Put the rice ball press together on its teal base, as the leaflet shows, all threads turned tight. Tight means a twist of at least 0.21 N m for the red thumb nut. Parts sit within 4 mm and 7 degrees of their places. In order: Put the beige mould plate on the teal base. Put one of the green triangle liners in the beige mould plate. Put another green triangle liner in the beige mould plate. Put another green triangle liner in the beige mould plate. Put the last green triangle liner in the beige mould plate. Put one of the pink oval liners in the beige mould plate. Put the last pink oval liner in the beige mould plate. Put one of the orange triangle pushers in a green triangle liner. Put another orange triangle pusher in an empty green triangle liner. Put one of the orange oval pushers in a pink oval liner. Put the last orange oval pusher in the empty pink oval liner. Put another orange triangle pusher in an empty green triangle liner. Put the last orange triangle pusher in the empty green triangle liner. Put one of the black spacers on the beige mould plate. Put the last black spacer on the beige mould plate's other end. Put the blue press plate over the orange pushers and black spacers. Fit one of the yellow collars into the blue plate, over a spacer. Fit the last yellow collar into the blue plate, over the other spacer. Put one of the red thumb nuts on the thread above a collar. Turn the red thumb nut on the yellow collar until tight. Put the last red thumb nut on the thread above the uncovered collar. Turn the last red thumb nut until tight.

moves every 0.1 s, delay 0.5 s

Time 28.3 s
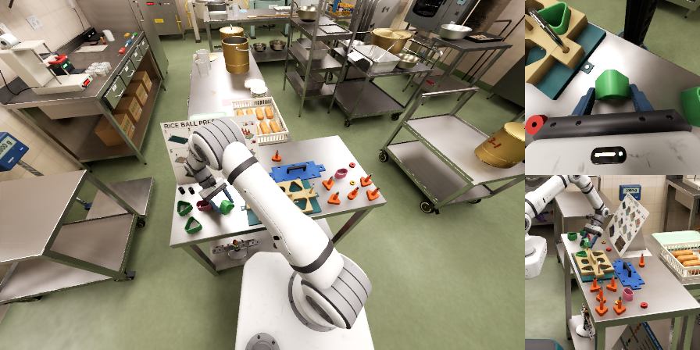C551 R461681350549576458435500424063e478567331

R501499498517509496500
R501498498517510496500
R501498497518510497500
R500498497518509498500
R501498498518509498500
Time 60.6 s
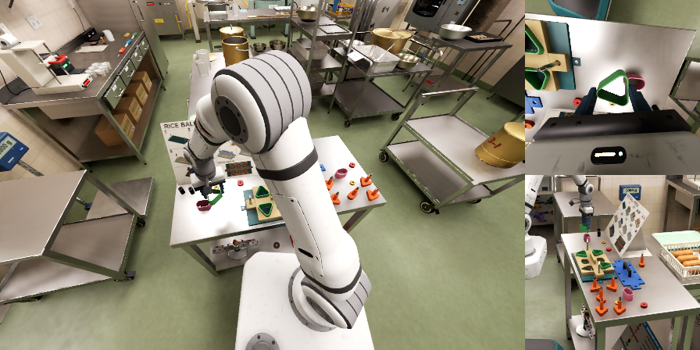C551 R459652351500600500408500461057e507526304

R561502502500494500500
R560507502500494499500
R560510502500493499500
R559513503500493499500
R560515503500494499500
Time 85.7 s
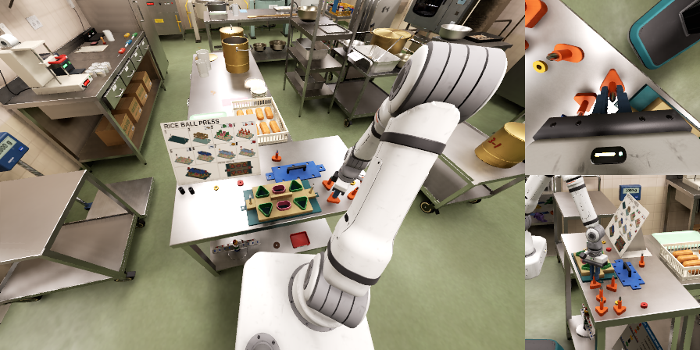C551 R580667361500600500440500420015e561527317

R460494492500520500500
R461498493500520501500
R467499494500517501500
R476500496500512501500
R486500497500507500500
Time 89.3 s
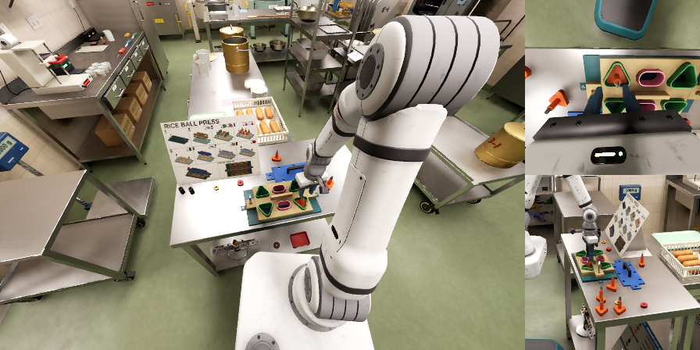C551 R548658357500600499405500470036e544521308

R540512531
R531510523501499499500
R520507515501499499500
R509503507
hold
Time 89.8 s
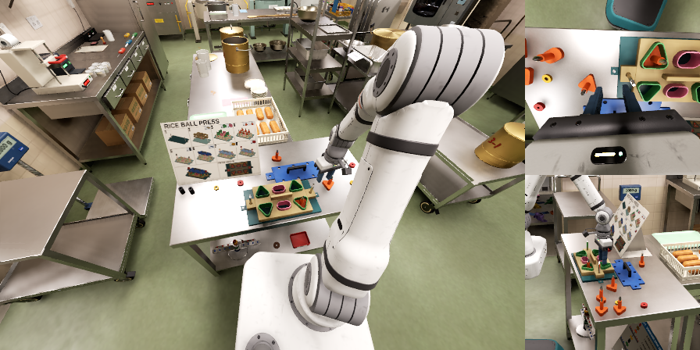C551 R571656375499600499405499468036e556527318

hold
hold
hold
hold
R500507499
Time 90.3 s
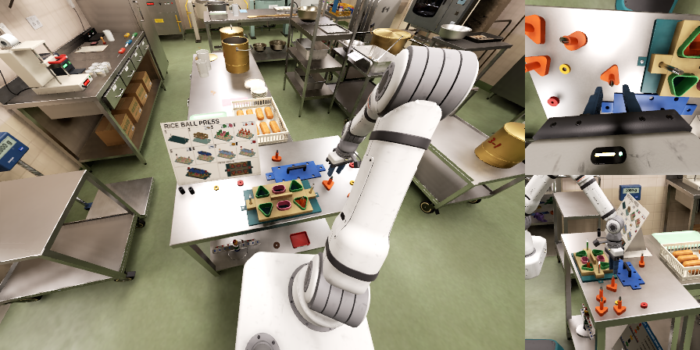C551 R582660384499600499406499466036e562532324

R500516499
R500527500
R500531500
R500527500
R500517500
R500508500
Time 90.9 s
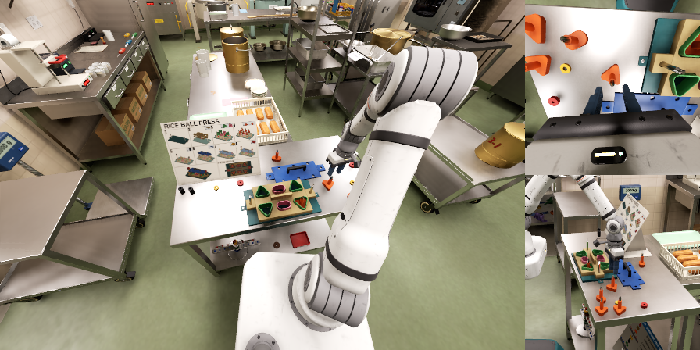C551 R582661384499600500406499467036e562533326

hold
hold
hold
R500499500500500500475
hold
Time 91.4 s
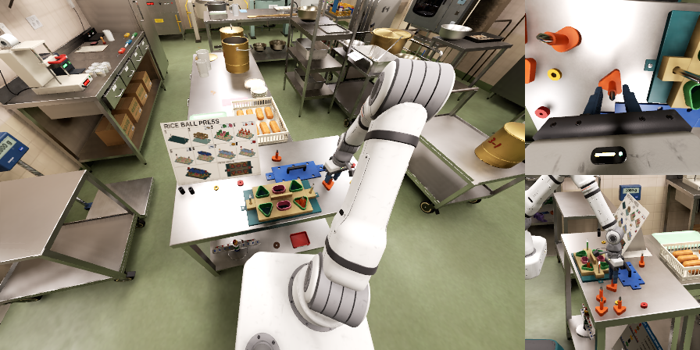C551 R582673383499600499406499467036e564539332

hold
hold
hold
hold
hold
hold
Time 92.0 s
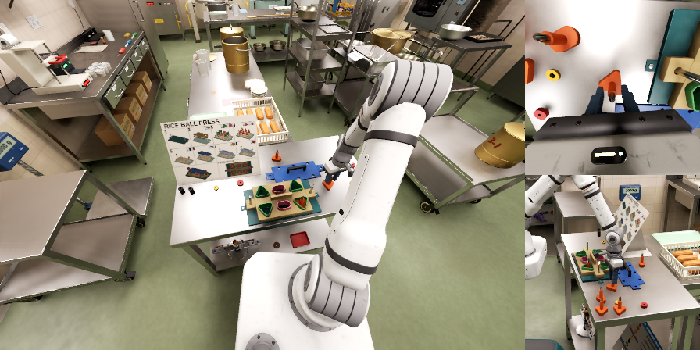C551 R582673383499600499406499467023e564539332

hold
R499495499
R497490499500502500500
R489483498500506500500
R479479496500510500500
R467479494500515500500
R460482492500518500500
R457485492500520500500
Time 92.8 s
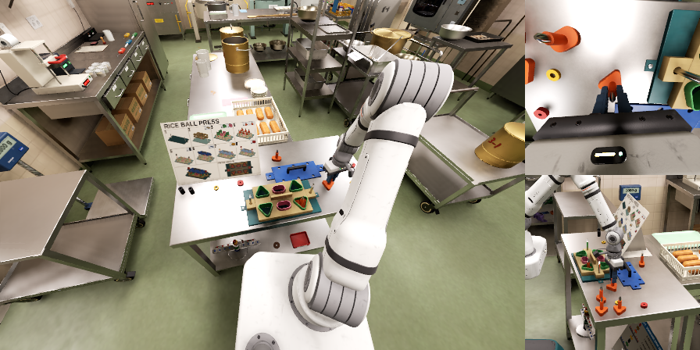C551 R582672383499600499406499467015e564539331

R456486492500520501500
R456488492500520501500
R456491492500521501500
R458495492500520500500
R461498492499519500500
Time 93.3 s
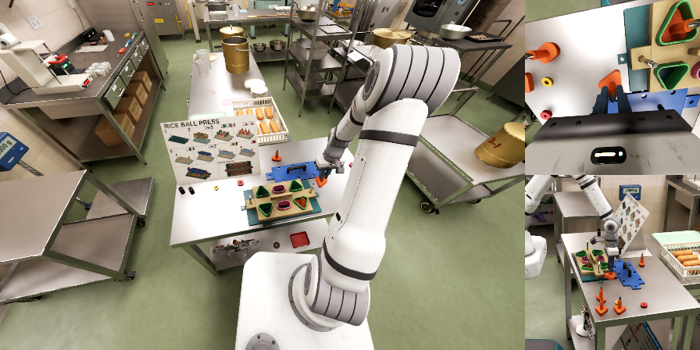C551 R566662380500600500400500493015e554530324

R470499494500514501500
R480499496500510501500
R490499498
hold
hold
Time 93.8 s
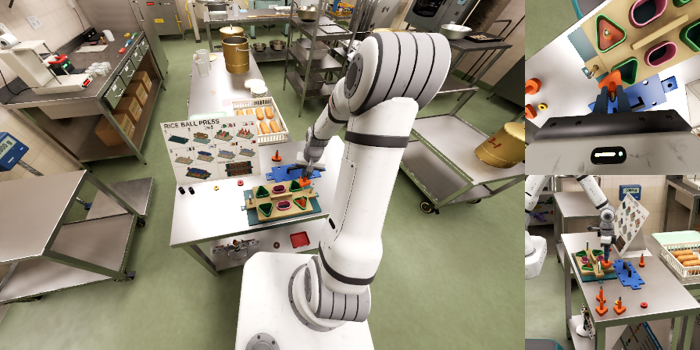C551 R545659376500600499404501527015e543526319

hold
R500504500
R500509500
R500513500
R500515501
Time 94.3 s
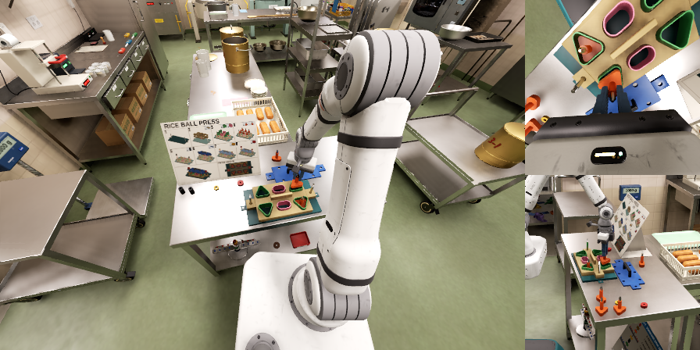C551 R540658375500600499406500535015e541526318

R500518500
R500521500
R500519500
R500513500
R500506500
hold
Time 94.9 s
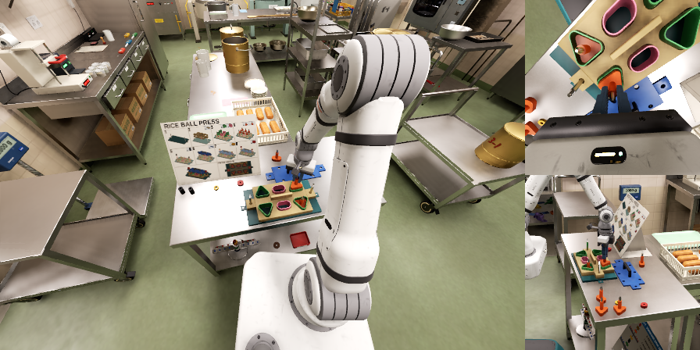C551 R540664375500600499406500535015e541529323

hold
R500501500500500500521
hold
R500500500
R500497500
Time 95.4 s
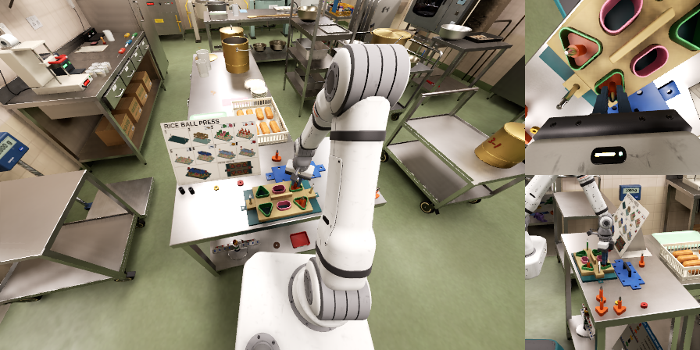C551 R540670375500600499406500535015e541532327

R500492500
R500486501500499500500
R497477508500498500500
R494471517500497500500
R488476533500495500500
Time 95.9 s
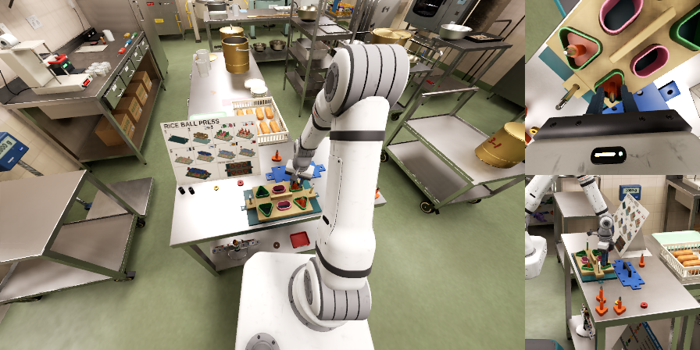C551 R540670375500600499406500535036e541532327

R484486545500493500500
R480496554500491500500
R479500557500490500500
R479501557500490500500
R480501558500491500500
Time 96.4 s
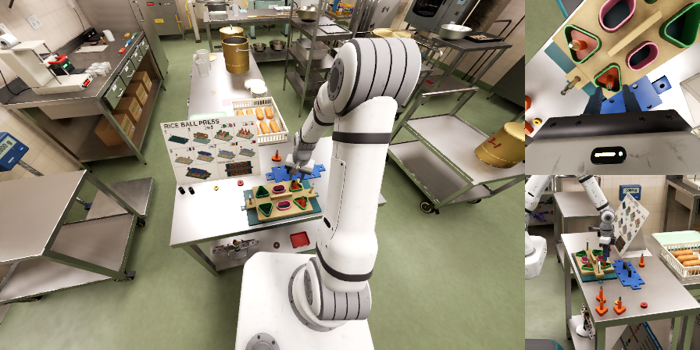C551 R538661380500600500405500532036e540529323

R480501556500491500500
R481502552501491500500
R485501540501493500500
R490500527501496500500
R496499513
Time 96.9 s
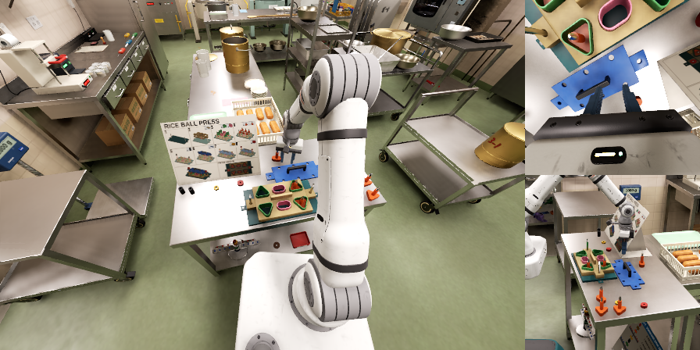C551 R528659407500600499401500517036e534541338

R499500505
hold
R500500500
hold
R500503499
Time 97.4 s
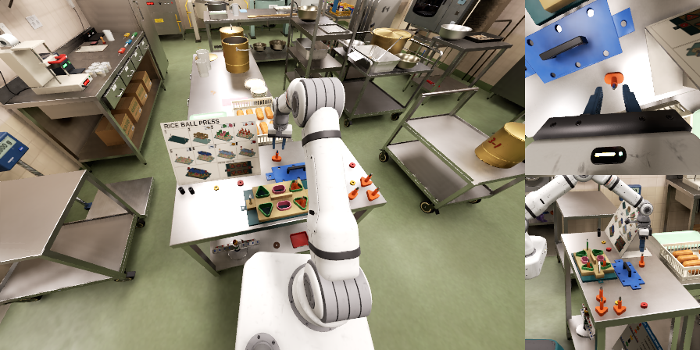C551 R520660427500600499400500506036e531553348

R500511499
R500521499
R500530499
R500530499
R500523499
R500512500
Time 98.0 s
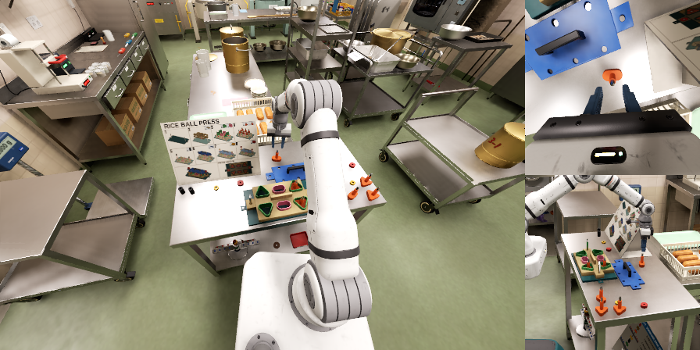C551 R520661428500600499400500506036e531554349

R500504500
hold
hold
R500500500500500501475
hold
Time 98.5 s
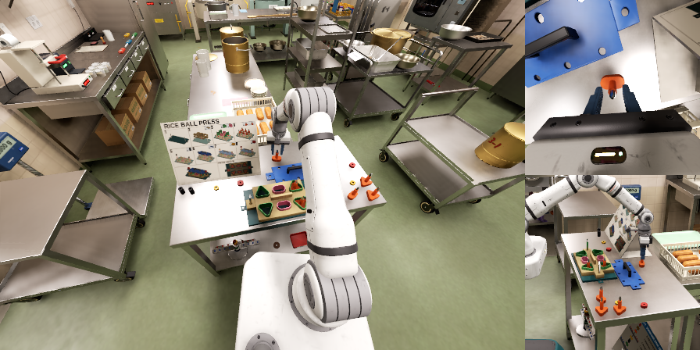C551 R520672427500600499400500506036e530559352

hold
hold
hold
hold
hold
hold
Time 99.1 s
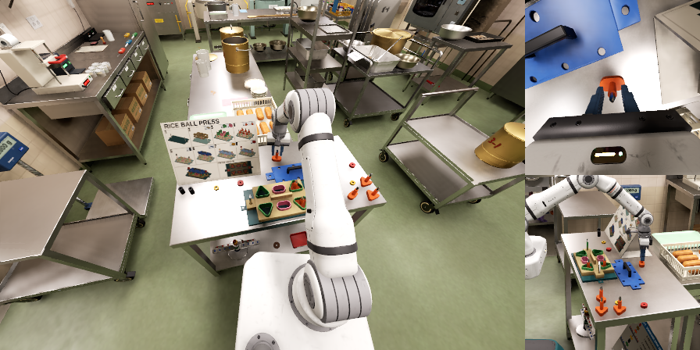C551 R520674427499600499400499506027e531560353

R500497499
R500493498500499500500
R500487491500498500500
R500482479500497500500
R500480464500495500500
R499483452500494500500
R499486445500493500500
R499487442500492500500
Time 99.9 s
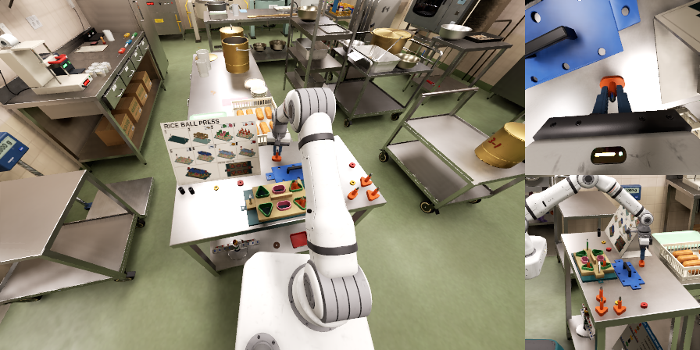C551 R520672427499600499400499505015e531558351

R500487441499492500500
R500488442499492500500
R499490443499492500500
R499492445499492499500
R499494453499494499500
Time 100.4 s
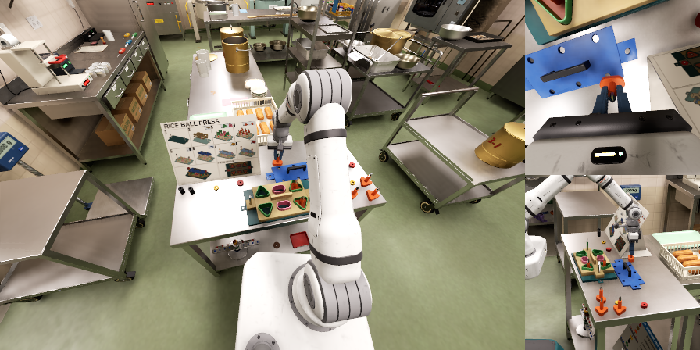C551 R520665409499600500400499497015e531544340

R500497466500495500500
R500499481
R500500492
hold
R500500500
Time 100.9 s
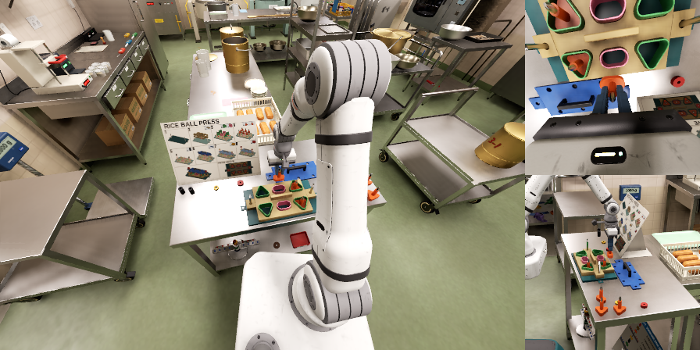C551 R520659381500600500401500483015e531529322

hold
R500500500
R500504500500499500500
R500508500
R500512500
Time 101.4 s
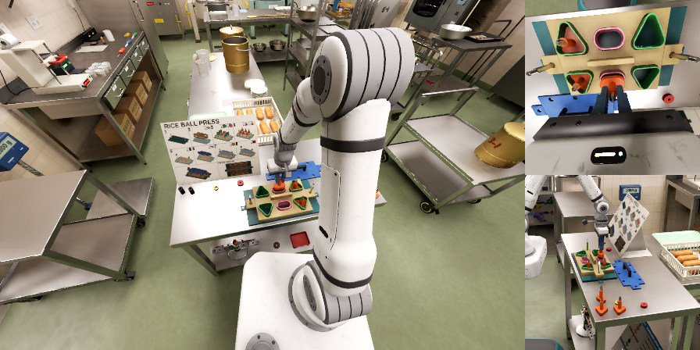C551 R520658371500600500402500479015e532525316

R500515500
R500519500
R500521500
R500518500
R500513500
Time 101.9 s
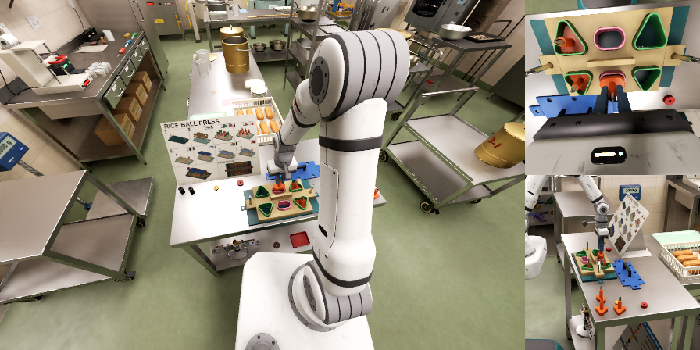C551 R520661371500600499403499478015e531526318

R500506500
hold
hold
R500501500500500500521
R500500500
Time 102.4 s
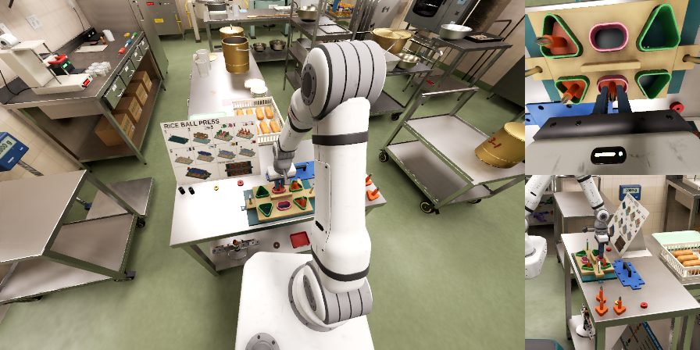C551 R520670371500600499402500478015e530531325

hold
R500498500
R500493499
R501487499
R506476499
R514467500
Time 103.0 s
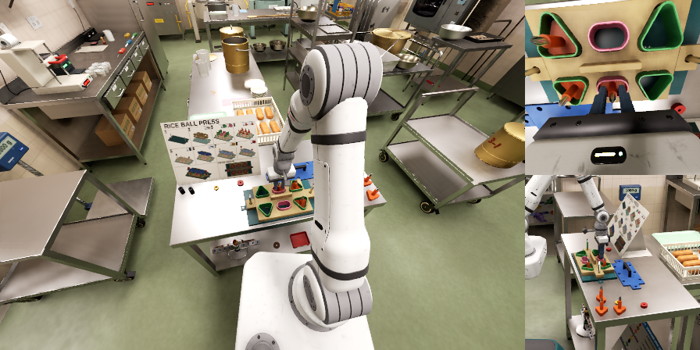C551 R520670371500600500402500478026e530531325

R529468499
R543476498
R553485498
R558491498
R560495497
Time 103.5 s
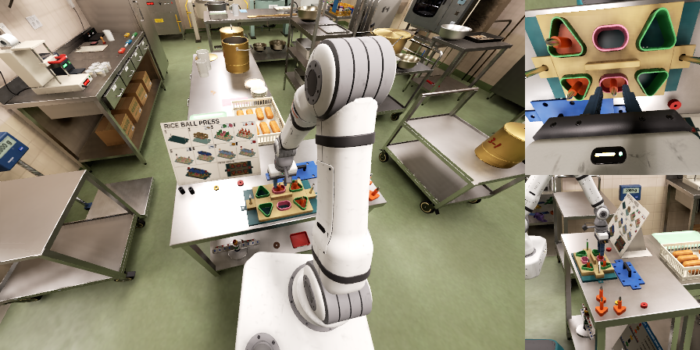C551 R523662371500600500402499478036e533526318

R560498498
R560501498500501499500
R560503498
R561505498
R561506498
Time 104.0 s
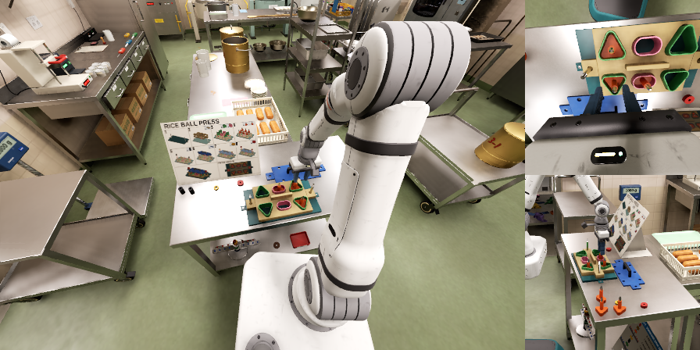C551 R545654370499600500403499478036e542523312

R560508498
R559508498
R558508498
R555507498
R542506499
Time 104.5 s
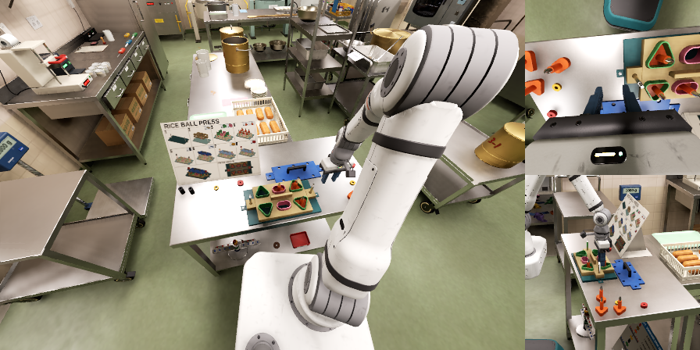C551 R577655369499600500402499479036e558525313

R528504499
R513502500
hold
hold
hold
